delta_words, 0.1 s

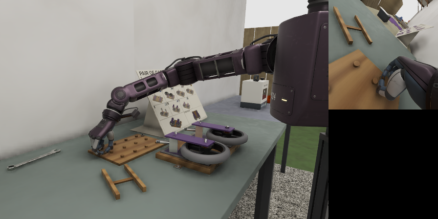R -196 301 700, 0 100 0, -57 0 -82, 3, tips 15 27 90, 15 49 91, 5 37 56, -8 34 51, -18 33 46. Base. Camera 307, 0 21 98, 100 -1 0

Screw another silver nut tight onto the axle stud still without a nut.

R down 1 tipaway 0 close 3t501504499i500498500m500500498r500500499l500501498 B500500500
